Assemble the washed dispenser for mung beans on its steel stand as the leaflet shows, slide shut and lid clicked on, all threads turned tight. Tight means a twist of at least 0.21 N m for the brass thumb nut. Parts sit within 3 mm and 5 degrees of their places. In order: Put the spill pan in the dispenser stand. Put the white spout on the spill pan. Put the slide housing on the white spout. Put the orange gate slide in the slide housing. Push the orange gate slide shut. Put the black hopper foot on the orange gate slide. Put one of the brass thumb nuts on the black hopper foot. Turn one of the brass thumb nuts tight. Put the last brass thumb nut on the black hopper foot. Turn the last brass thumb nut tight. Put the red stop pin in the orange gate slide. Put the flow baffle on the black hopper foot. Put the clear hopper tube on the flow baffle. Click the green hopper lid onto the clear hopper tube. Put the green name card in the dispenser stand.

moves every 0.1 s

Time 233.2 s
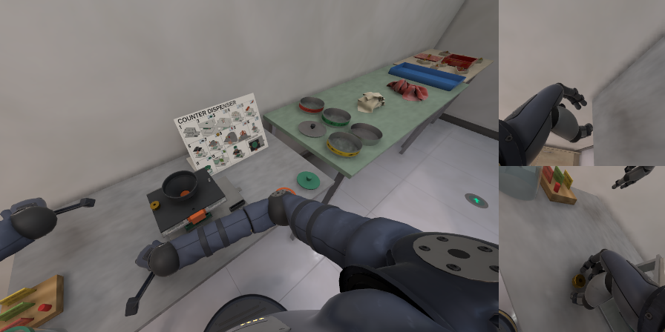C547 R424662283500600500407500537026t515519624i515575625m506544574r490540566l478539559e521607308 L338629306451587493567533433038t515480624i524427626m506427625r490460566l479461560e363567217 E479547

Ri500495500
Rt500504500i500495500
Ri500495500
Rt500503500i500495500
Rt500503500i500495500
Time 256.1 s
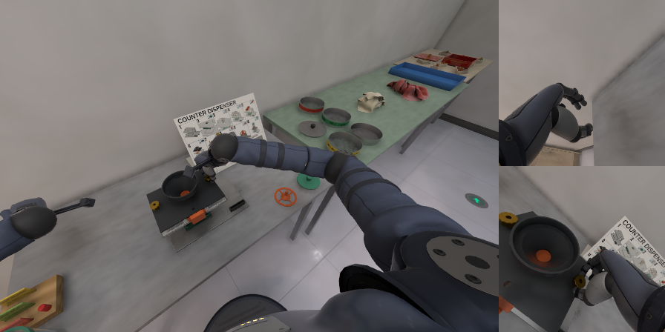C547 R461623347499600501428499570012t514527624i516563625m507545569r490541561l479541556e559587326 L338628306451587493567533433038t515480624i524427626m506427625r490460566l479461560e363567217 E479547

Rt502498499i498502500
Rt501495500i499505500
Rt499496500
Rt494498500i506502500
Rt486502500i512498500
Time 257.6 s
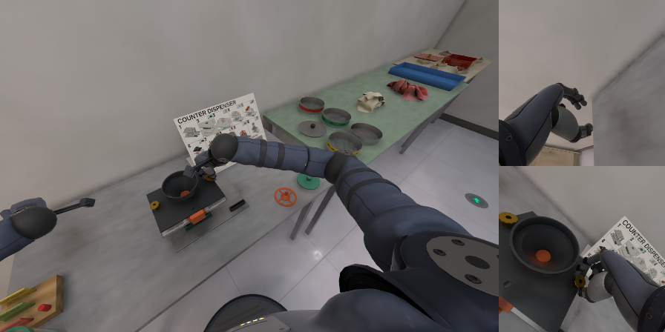C547 R461623347499600501428499570007t504530624i526560625m507545569r490541561l479541556e559587327 L338628306451587493567533433038t515480624i524427626m506427625r490460566l479461560e363567217 E479547

Rt513513496i493488495
Rt513514495
Rt512516495i496486495
hold
Rt504500500i497502500
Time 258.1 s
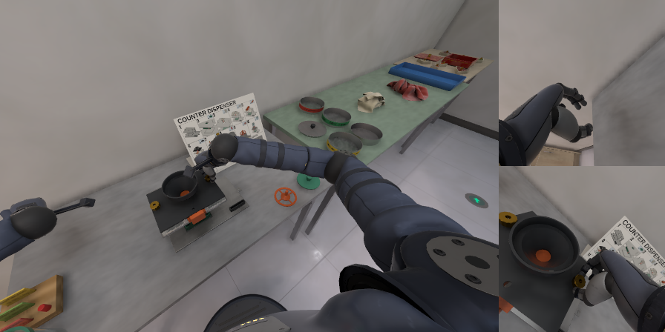C547 R461623347499600501428499570012t514526624i517563625m507545569r490541561l479541556e559587326 L338628306451587493567533433038t515480624i524427626m506427625r490460566l479461560e363567217 E479547

Rt502497500i498505500
Rt501496500
Rt496497500i503503500
Rt489500500i510500500
Rt484505500i515495500
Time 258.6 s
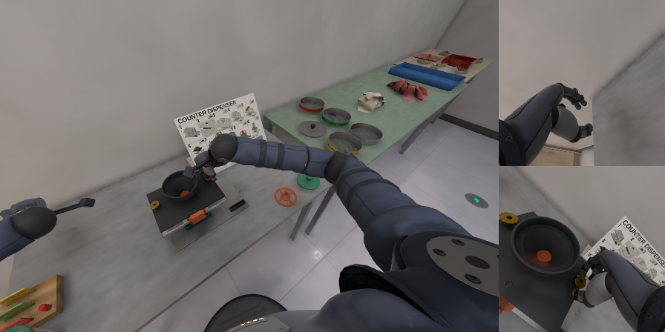C547 R461623347499600501428499570019t512523624i519568626m507545569r490541561l479541556e559587327 L338629306451587493567533433038t515480624i524427626m506427625r490460566l479461560e363567217 E479547

Rt485508500i514492500
Rt493509499i506491499
Rt504512499i498489498
Rt511514498i492486496
Rt514510499
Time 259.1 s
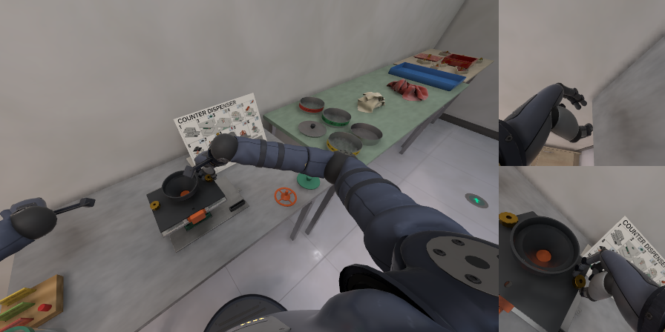C547 R461623347500600501428499570003t500533624i530557625m507545569r490541561l479541556e559587327 L338628306451587493567533433038t515480624i524427626m506427625r490460566l479461560e363567217 E479547

R500500500i493490496
Rt513509499
Rt512510498i493489495
Rt513512497i493489495
Rt513513496
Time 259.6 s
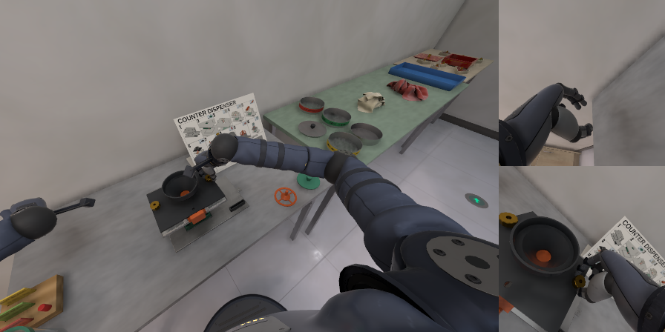C547 R461622347499600501428499570009t505529625i525560626m507545569r490541561l479541556e559587327 L338628306451587493567533433038t515480624i524427626m506427625r490460566l479461560e363567217 E479547

Rt513514495i494487494
Rt512515495i495486495
Rt511516495
Rt504500500i497501500
Rt502498500i499503500
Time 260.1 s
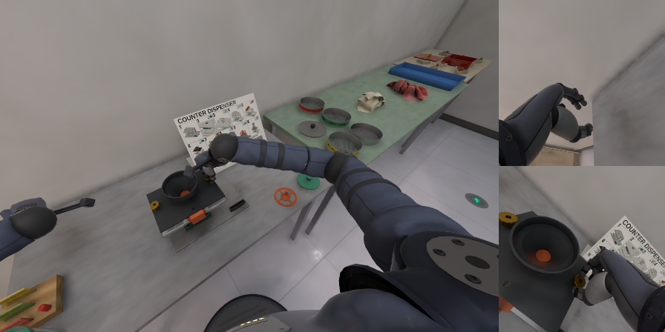C547 R461623347499600501428499570013t516526625i515564626m507545569r490541561l479541556e559587327 L338628306451587493567533433038t515480624i524427626m506427625r490460566l479461560e363567217 E479547

Rt501496499i499505499
Rt499497499i501504499
Rt492498500i507501500
Rt485503500i513497500
Rt483507500i515493500
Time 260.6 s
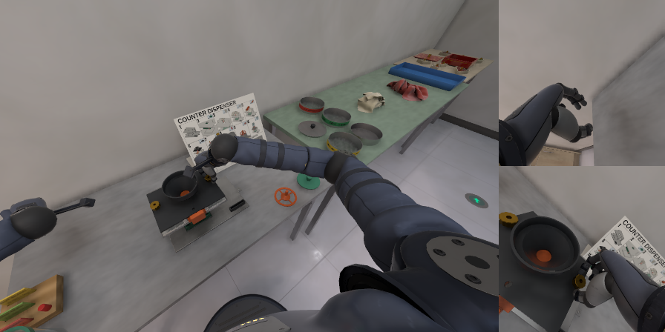C547 R461623347499600501428499570018t509523624i522567625m507545569r490541561l479541556e559587327 L338628306451587493567533433038t515480624i524427626m506427625r490460566l479461560e363567217 E479547

R500500500t489509500i510492500
Rt500511500i502490499
Rt509514499i494486497
Rt512514498i491485495
Rt513509499i493490496
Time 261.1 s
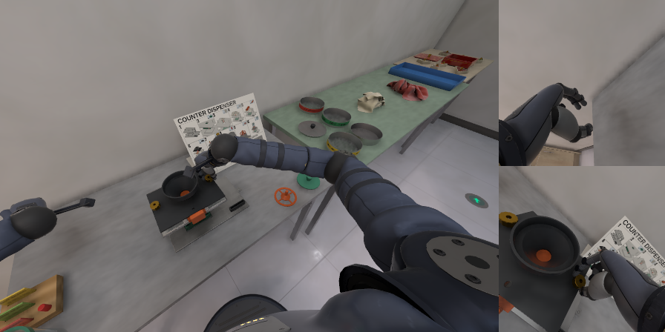C547 R461623347499600501428499570002t500533624i529557625m507545569r490541561l479541556e559588327 L338628306451587493567533433038t515480624i524427626m506427625r490460566l479461560e363567217 E479547

Rt513508499
Rt514509498i494490495
Rt513511497i493489495
Rt514512496i493489495
Rt513513496i493488495
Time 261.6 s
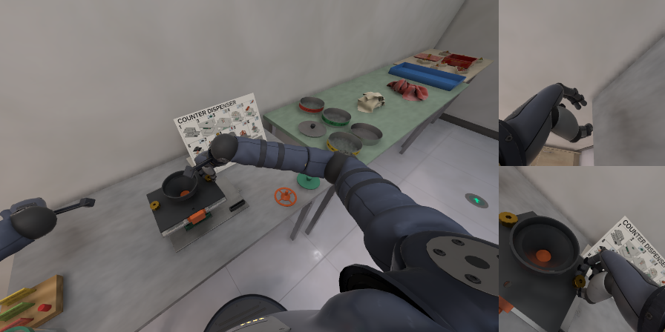C547 R461623347499600501428499570009t507529624i524561626m507545569r490541561l479541556e559587327 L338628306451587493567533433038t515480624i524427626m506427625r490460566l479461560e363567217 E479547

Rt513515495i495487495
Rt511516495i496486495
Rt509517495
Rt503499499i498502500
Rt502496499i499505500
